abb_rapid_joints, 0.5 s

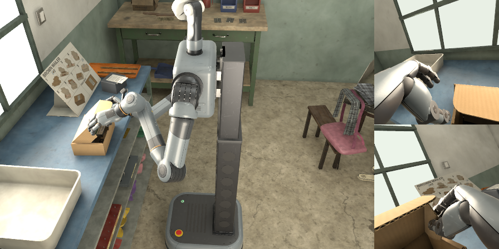R joints -1 28 -46 98 -82 -60 167, 545 -119 963, 91 31 -27, 40 -81 42, 2, tips 20 37 123, 24 58 127, 6 53 124, -14 59 121. L joints 5 35 -46 137 -25 -91 97, 476 122 1036, 46 -23 -86, -76 -61 -24, 61, tips 17 -8 123, 27 -85 125, 6 -86 125, -16 -86 121. Torso joints 726. Base. Camera -42 1313 1981, 8 -79 -61, -100 -8 -2
T_ROB_R: MoveAbsJ [-1.1,28.2,-45.6,97.5,-81.7,-60.2,167.0], vmax, fine, tool0;
T_ROB_R: g_MoveTo 2.2;
T_ROB_R: Set_thumb [19.8,36.7,122.8];
T_ROB_R: Set_index [24.5,58.4,126.7];
T_ROB_R: Set_middle [5.6,52.6,124.1];
T_ROB_R: Set_ring [-13.6,58.7,120.8];
T_ROB_L: MoveAbsJ [5.3,34.8,-46.2,137.5,-25.2,-90.6,97.2], vmax, fine, tool0;
T_ROB_L: g_MoveTo 61.3;
T_ROB_L: Set_thumb [17.1,-7.7,123.2];
T_ROB_L: Set_index [27.1,-85.4,124.7];
T_ROB_L: Set_middle [5.6,-85.6,124.7];
T_ROB_L: Set_ring [-16.1,-86.0,121.2];
Set_torso [726.3];
Set_base [0.0,0.0,0.0];

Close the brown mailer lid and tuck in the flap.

T_ROB_R: MoveAbsJ [-1.0,28.2,-45.7,97.3,-81.6,-59.9,166.8], vmax, fine, tool0;
T_ROB_R: g_MoveTo 0.0;
T_ROB_R: Set_thumb [19.0,40.3,121.7];
T_ROB_R: Set_index [23.6,48.5,124.1];
T_ROB_R: Set_middle [5.6,52.5,123.6];
T_ROB_R: Set_ring [-13.7,58.6,120.9];
T_ROB_L: MoveAbsJ [15.3,29.8,-37.9,135.8,1.1,-92.3,82.2], vmax, fine, tool0;
T_ROB_L: g_MoveTo 61.4;
T_ROB_L: Set_thumb [17.2,-7.4,123.6];
T_ROB_L: Set_index [26.9,-85.4,124.7];
T_ROB_L: Set_middle [5.6,-85.2,124.9];
T_ROB_L: Set_ring [-16.2,-86.7,120.9];
